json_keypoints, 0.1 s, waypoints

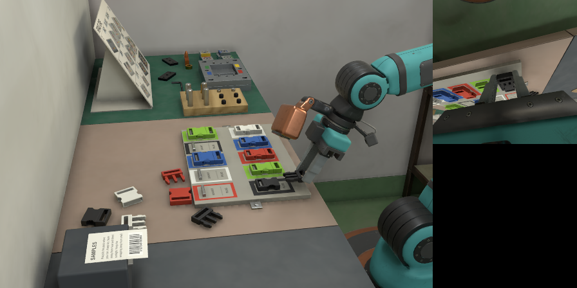R 355 -19 43, 45 -4 -89, 9 100 0, 33. Camera 756 857 614, -20 -86 -47, -97 23 -1
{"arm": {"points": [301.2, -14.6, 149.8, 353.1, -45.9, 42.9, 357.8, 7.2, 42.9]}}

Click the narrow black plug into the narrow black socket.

{"arm": {"points": [301.7, -16.1, 143.5, 354.4, -40.4, 36.7, 357.8, -1.2, 36.7]}}
